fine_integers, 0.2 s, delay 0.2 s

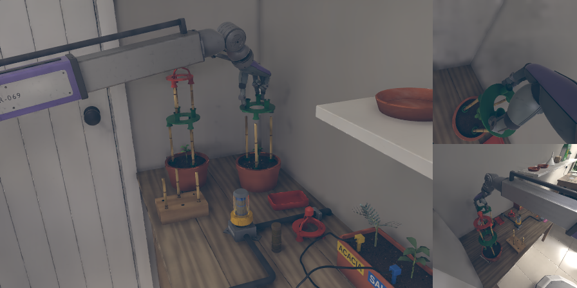R 902 -133 294, 0 0 -100, 99 17 0, 67, tips 15 5 122, 24 88 123, 6 86 123, -8 29 64, -17 31 57. Base. Camera 71 -1038 639, 56 74 -37, 79 -62 -5
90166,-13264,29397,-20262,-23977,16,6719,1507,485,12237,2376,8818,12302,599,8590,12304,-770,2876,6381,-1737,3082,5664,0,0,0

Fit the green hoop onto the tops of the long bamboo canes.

90276,-13058,28235,-20659,-23915,141,5248,1533,1983,12138,2237,8104,12305,686,8006,12212,-865,2926,6307,-1596,3098,5706,3,2,-4
